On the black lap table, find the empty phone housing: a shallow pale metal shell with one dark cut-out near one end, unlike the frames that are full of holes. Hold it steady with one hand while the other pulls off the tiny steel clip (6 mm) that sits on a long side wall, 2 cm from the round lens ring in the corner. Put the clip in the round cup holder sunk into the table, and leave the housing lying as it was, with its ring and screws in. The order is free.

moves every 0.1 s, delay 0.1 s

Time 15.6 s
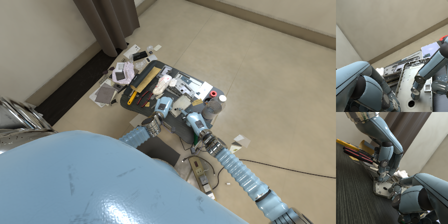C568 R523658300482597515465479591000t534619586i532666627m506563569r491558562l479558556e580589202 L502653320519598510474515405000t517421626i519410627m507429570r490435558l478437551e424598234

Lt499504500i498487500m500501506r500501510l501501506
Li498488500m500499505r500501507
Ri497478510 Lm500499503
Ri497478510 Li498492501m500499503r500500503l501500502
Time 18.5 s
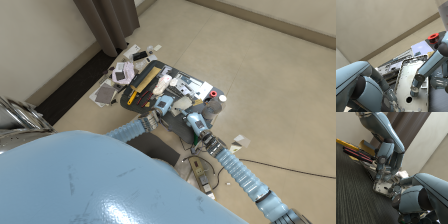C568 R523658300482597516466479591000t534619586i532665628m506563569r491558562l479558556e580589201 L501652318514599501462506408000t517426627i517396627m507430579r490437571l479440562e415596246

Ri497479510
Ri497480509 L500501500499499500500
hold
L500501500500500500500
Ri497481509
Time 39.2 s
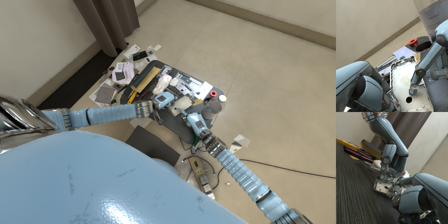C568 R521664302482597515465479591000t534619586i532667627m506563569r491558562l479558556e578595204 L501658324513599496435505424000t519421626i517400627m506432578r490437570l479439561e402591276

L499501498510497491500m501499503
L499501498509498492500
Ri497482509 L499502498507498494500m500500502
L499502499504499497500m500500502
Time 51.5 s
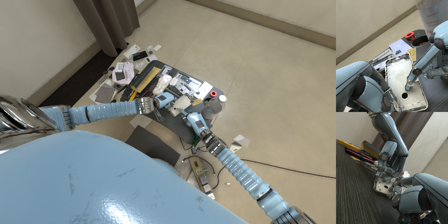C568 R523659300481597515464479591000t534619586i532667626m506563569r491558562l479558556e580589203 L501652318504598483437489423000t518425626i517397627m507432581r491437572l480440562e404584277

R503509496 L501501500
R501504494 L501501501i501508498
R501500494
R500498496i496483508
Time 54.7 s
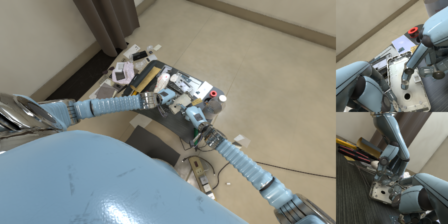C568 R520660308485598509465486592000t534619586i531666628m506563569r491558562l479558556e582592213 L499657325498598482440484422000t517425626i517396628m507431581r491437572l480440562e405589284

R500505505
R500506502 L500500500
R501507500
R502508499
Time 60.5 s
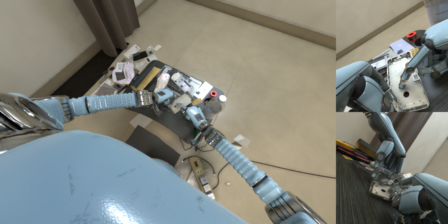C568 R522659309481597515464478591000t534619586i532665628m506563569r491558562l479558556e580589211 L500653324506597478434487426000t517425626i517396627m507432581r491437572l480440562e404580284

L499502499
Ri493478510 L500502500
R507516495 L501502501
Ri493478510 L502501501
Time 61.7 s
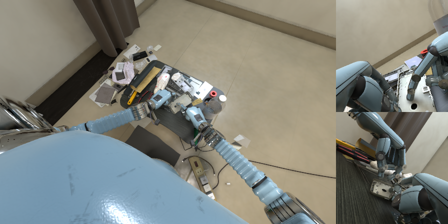C568 R522659309481597515464479591000t534619586i531667627m506563569r491558562l479558556e579589211 L502650326528596505441521422000t517425627i518397628m506431581r491437572l480440562e406590259

hold
Ri495478511
hold
Ri496478510
hold
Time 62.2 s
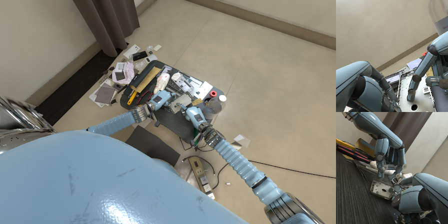C568 R522659309481597515464479591000t534619586i531667627m506563569r491558562l479558556e579589211 L502650326529595508442524422000t517425626i518396628m506431581r491437572l480440562e408592254

R505515496 L499501500i499500500m501500500
hold
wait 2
L501505500
L501509500499501501500
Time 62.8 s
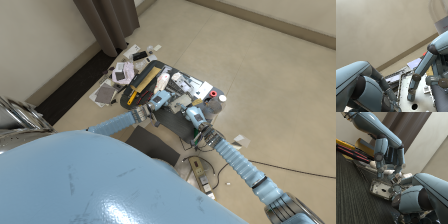C568 R522659309481597515464479591000t534619586i532666628m506563569r491558562l479558556e579589211 L502650326529595508442524422000t517425626i517396628m506431581r491437572l480440562e408592253

L501509501
L501506501
L501504500
Ri496479509 L500503500499500500500
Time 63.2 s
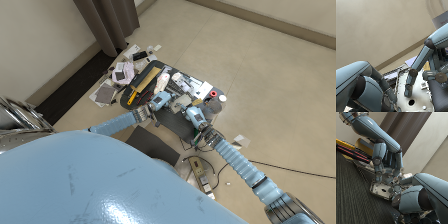C568 R522659309481597515464479591000t534619586i532666628m506563569r491558562l479558556e579589211 L502653326529596507441523422000t517425626i517396628m506431581r491437572l480440562e409593254

Ri496480509
hold
hold
L501500500500500501500t498501500
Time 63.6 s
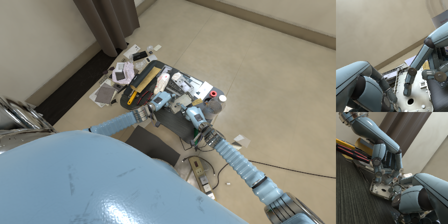C568 R522659309481597515464479591000t534619586i532666627m506563569r491558562l479558556e579589211 L502654326529596506441523422000t517425626i517396628m506431581r491437572l480440562e409593255

L501500500499500502500t499497500i500505500
L500500501498500502500t499495500
L500502501498500501500i500505500
L501503500497500502500t499500499i500505499
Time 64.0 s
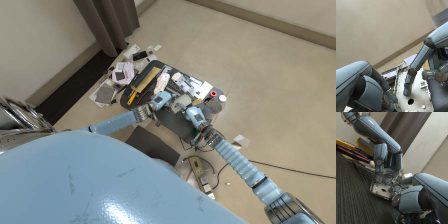C568 R522659309481597515464479591000t534619586i532666627m506563569r491558562l479558556e579589211 L502654326527596505441520422000t517424627i517399628m507429581r491437572l480440562e408592256

L501503500495500504500t499493498i500505500
L500503501494500504500t499493498i501505500
L500503500495501504500t498502500i501505500
L500503500497501503500t499498499
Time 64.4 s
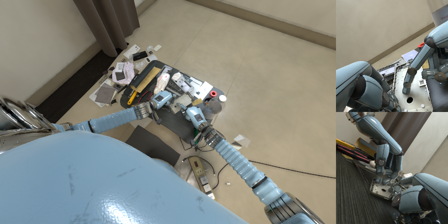C568 R522659309482597515464479591000t534619586i532666627m506563569r491558562l479558556e579589211 L502654326522598498440512421000t518421627i518403628m507429581r491437572l480440562e407590262

Ri495481510 Lt499496499i500502500
L499503499499500500500t499493498i500504499m501502497r499500497l500500498
Lt499492497i500506498m501501496r500501496l501500496
Lm500501496
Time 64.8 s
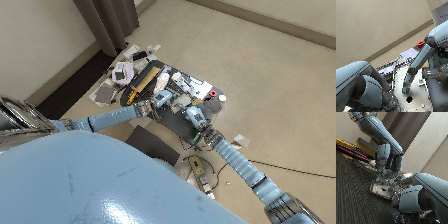C568 R523659309482597515464479591000t534619586i532667627m506563569r491558562l479558556e579589211 L502654326520598496439510421000t518420626i518405627m507429581r491437570l480439561e406589265

Li500505499m500501496r500500496l501500497
Li500504500r499500496l500500497
Lt498498499i500502500m500501496r499500496l500500497
Ri495479509 Ll500499497
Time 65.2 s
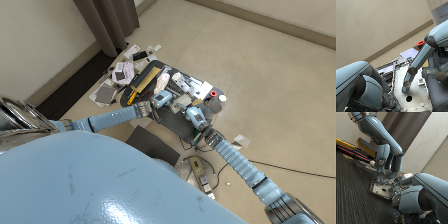C568 R523659309482597515464479591000t534619586i532667627m506563569r491558562l479558556e579589211 L502655326520598496439510421000t519418625i518406627m507429580r491438566l480439556e406589265

Lr500499498l500499499
L500501500
L500500500
L500499500
Ri495480510 Lr499499500
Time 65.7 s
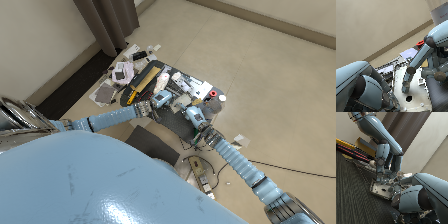C568 R522659309482597515464479591000t534619586i532666627m506563569r491558562l479558556e579589211 L502654326520598496439510421000t519418625i518406627m507429580r491438564l479438555e406589265

hold
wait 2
L500500500
hold
Lt497499500i500502499
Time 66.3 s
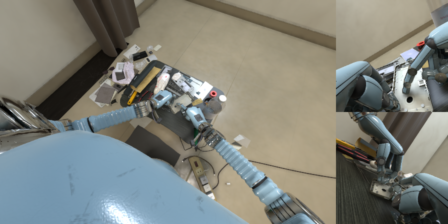C568 R522659309482597515464479591000t534619586i532667627m506563569r491558562l479558556e579589211 L502654326520598496439510421000t519417625i518406627m507429580r490437564l479438555e406589265

Lt498499500i500501500
Ri496480510
Lt498497499i500502500m501501496
hold
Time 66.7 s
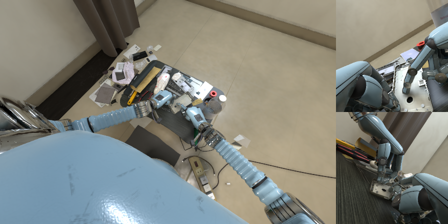C568 R522659309482597515464479591000t534619586i532667627m506563569r491558562l479558556e579589211 L502654326520598496439510421000t518418626i518406627m506428579r490437564l479438555e406589265

hold
Ri495479510 Lt498497499
hold
hold
Lt498496499i500503500
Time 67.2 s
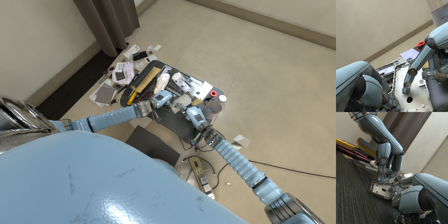C568 R523659309482597515464479591000t534619586i532667627m506563569r491558562l479558556e579589211 L502654326520598496439510421000t518417625i518407627m507427579r490437564l479438555e406589265

hold
hold
Lt498496498i500504499
hold
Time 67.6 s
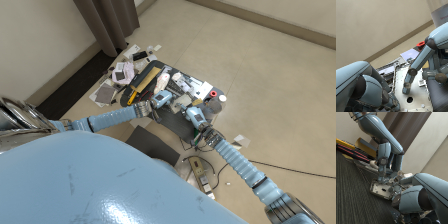C568 R523659309482597515464479591000t534619586i532667627m506563569r491558562l479558556e579589211 L502654326520598496439510421000t519416625i518407627m507427579r490437564l479438555e406589265

hold
L500500500t498497499i501504499m500501497l501501501
L500498500t497500500i500501500m500501498r500499501l501500502e497498503
Ri495479511 L500496501503500497500t497505501i499495500m500502500r500499504e498500494
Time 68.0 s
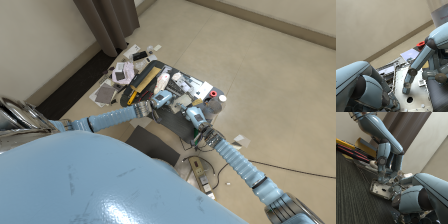C568 R523659309482597515464479591000t534619586i532667627m506563569r491558562l479558556e579589211 L502654326520598496439510421000t519416625i518407627m507428579r490437564l479438555e406589265

L500494502507500494500t497508501i498491500r500499505l500499504
L500495501508500494500t498508501m500502501r500499504l500500502
Ri495479510 L500497500506500496500i499495500m501501501r500500503l500500502
Ri495480509 L500498500503500498500t498503500r500500502l501500502
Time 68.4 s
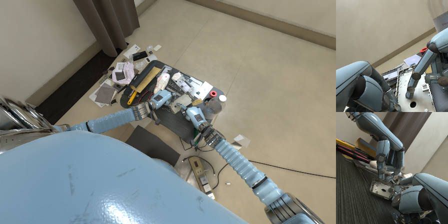C568 R523659309481597515464479591000t534619586i532667628m506563569r491558562l479558556e579589211 L502651326526596504440520422000t518422626i517399628m506431580r490436569l479438559e406590259

L500500501501500499500r500500502
Lm500500501r500500502l501500501
Ri496480509 Ll501501501
hold
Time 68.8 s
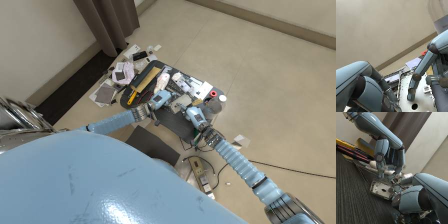C568 R522659309481597515464479591000t534619586i532666627m506563569r491558562l479558556e579589211 L502650327529596507441523423000t517425626i517397628m507431581r491437572l479439562e407591257

Ll501501501
hold
L501501499
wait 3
L502503500500508501500
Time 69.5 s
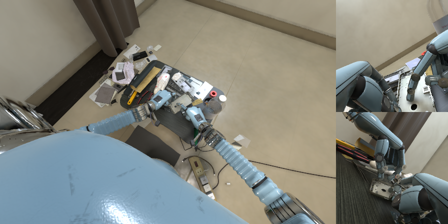C568 R523659309481597515464479591000t534619586i532666627m506563569r491558562l479558556e579589211 L503650326529596507441523423000t517425626i517397628m507431581r491437572l480439562e407591256

L503506500500516503500
L501508501500516504500
L500507501500511503500
Ri495481509 L501505501500506501500
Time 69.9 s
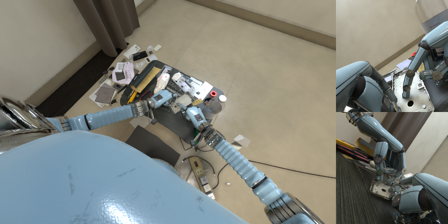C568 R523659309482597515464479591000t534619586i532666627m506563569r491558562l479558556e579589211 L503653326526597503428521434000t517425626i517397628m507431581r491437572l480439562e403586269

L501504501500503501500
hold
hold
L500501500499496500500
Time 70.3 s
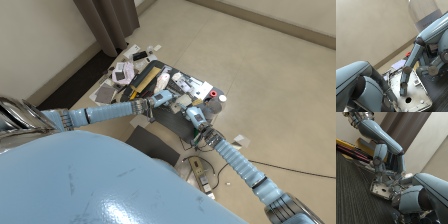C568 R523659309482597515464479591000t534619586i532667627m506563569r491558562l479558556e579589211 L504654326525597502424520439000t517425626i517397628m507431581r491437572l480439562e403584274

L499500500498491499500t499497501i501505500
L499501500497488499500t499495500
L499503501497487501500t499495500i500505500
L499504500496489502500t499500499i500505500
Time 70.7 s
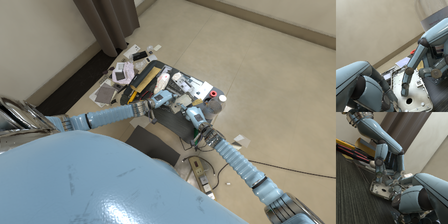C568 R522659309481597515464479591000t534619586i531667627m506563569r491558562l479558556e579589211 L503654326525597502431519430000t517425627i518400628m507429581r491437572l480439562e405587267

Ri496481510 L499504500494491503500t499496499i500505500
L499504499494493503500t499495498i500502499m500502500r500500499
L499504499496496503500t499493498i500502499m500502497r500500497l500500498
Lt499491497i501506498m500502496r500501496l501500496
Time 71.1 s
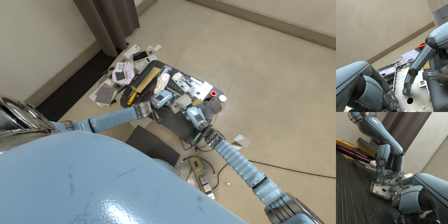C568 R523659308482597515464479591000t534619586i532667627m506563569r491558562l479558556e579589211 L503654326522598498441511420000t517423627i518404628m507429582r491437572l480439562e407590264

L500503500t499491497i501507498m500501496r500500496
L500503500499500500500i501506499m500502496r500500496l501500497
Ri496480509 Lm500502496r500500496l501500497
Lm500501496r499500496l500500497
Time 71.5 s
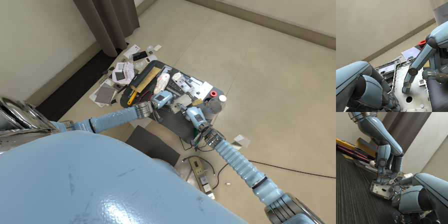C568 R523659309482597515464479591000t534619586i532667627m506563569r491558562l479558556e579589211 L502655326520598496442509419000t518419626i518406626m507427579r491437567l480439558e407590264

Lr499500496l500500497
Lm501501496r499500496l500500497
Lt499497499i500501500l500499497
Lr500498498l501500499
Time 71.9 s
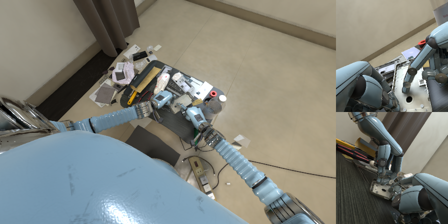C568 R523659309482597515464479591000t534619586i532667627m506563569r491558562l479558556e579589211 L502655326520598496442509419000t518418626i519406626m506426578r490438563l479439554e407590265

L500502500
L500502499m500502497r500499501l501500502
hold
L499501500
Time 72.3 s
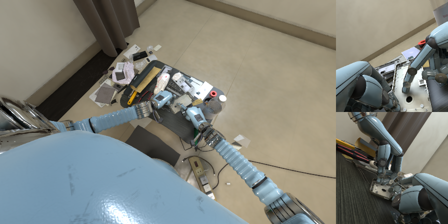C568 R523659309482597515465479591000t534619586i532666627m506563569r491558562l479558556e579589211 L502655326520598496442509419000t518418626i519405627m507426578r491437561l479438554e407590264

hold
L500501500m500502498r500500501l501501501
Ri496481509
Li500503499
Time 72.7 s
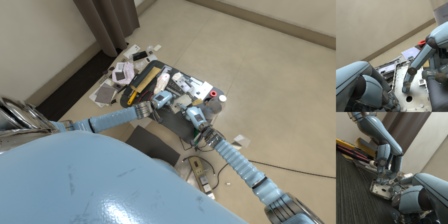C568 R523659309482597515465479591000t534619586i532666627m506563569r491558562l479558556e579589210 L502655326520598496442509419000t518418626i519405627m506426578r491437563l479438555e407590264

hold
hold
Ri496482510 L500500500
hold
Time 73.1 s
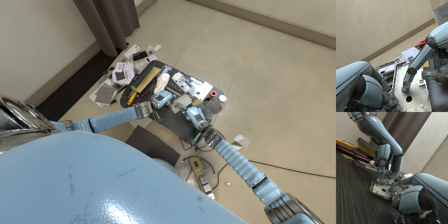C568 R523659309482597515464479591000t534619586i532667627m506563569r491558562l479558556e579589211 L502655326520598496442509419000t518418626i518405626m506426578r491437563l479439556e407590264

L499500500i500502500
Ri496481509
Ri496482509 L500501500
hold
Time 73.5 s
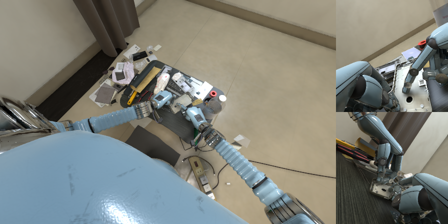C568 R523659308482597515464479591000t534619586i532667627m506563569r491558562l479558556e579589210 L502654325520598496442509419000t518418626i518406627m506426578r491437563l479439556e407590264

Ri495481509
hold
hold
hold
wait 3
